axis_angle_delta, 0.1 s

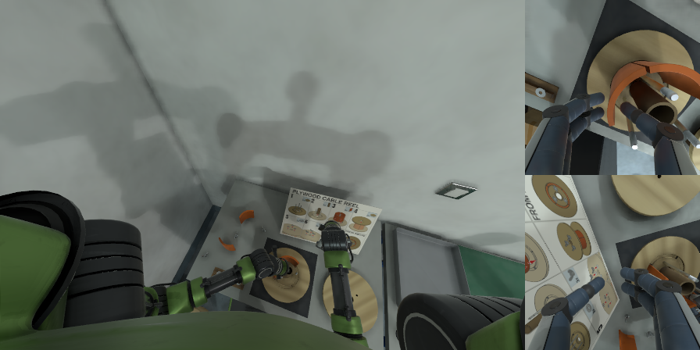R 357 -222 188, 0 0 -100, -94 34 0, 22, tips 0 -20 146, 12 19 147, -12 19 147. L 210 -30 102, -2 3 -100, 19 -98 -4, 21, tips 0 20 146, 12 -19 146, -12 -18 147. Base. Camera 101 11 1033, 55 9 -83, 15 -99 0

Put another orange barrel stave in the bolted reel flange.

right gripper: 2.2; thumb: 0.0 0.0 0.0; index: 0.0 0.0 0.0; middle: 0.0 0.0 0.0
left position: 0.0 0.0 0.3; gripper: 2.2; thumb: 0.0 0.1 0.0; index: 0.0 0.0 0.1; middle: 0.0 0.0 0.0
base: 0.0 0.0 0.0
